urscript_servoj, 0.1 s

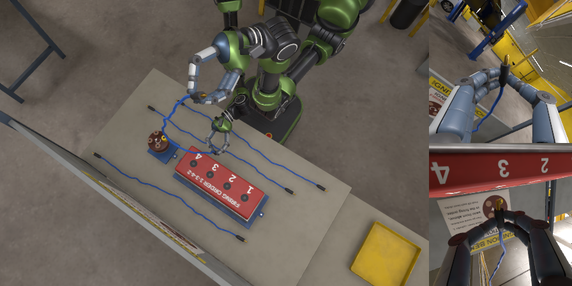R joints -42 6 108 -70 -69 -32, 615 64 1031, 93 35 -13, -34 94 7, 8, tips 0 -14 144, 12 12 146, -12 12 147. L joints -5 92 90 -154 66 -52, 704 138 1770, 100 0 -1, 1 -72 70, 8, tips 0 18 143, 12 -7 146, -12 -7 146. Torso joints 586. Base. Camera 901 351 2313, -23 -23 -95, -57 82 -6
servoj([-0.7359, 0.1090, 1.8870, -1.2183, -1.1977, -0.5617]) # right
rq_move(238) # right
set_thumb([0.000, -0.014, 0.144]) # right
set_index([0.012, 0.012, 0.146]) # right
set_middle([-0.012, 0.012, 0.147]) # right
servoj([-0.0840, 1.6091, 1.5746, -2.6946, 1.1482, -0.9114]) # left
rq_move(239) # left
set_thumb([0.000, 0.018, 0.143]) # left
set_index([0.012, -0.007, 0.146]) # left
set_middle([-0.012, -0.007, 0.146]) # left
set_torso([0.586])
set_base([0.000, 0.000, 0.0000])

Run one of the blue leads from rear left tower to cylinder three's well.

servoj([-0.6727, 0.0543, 1.9095, -1.3268, -1.0194, -0.4602]) # right
rq_move(255) # right
set_thumb([0.000, 0.016, 0.127]) # right
set_index([0.012, -0.014, 0.133]) # right
set_middle([-0.012, -0.014, 0.133]) # right
servoj([-0.0898, 1.5696, 1.5907, -2.7132, 1.1180, -0.8835]) # left
rq_move(255) # left
set_thumb([0.000, -0.010, 0.129]) # left
set_index([0.012, 0.017, 0.131]) # left
set_middle([-0.012, 0.018, 0.131]) # left
set_base([0.000, 0.000, -0.0002])
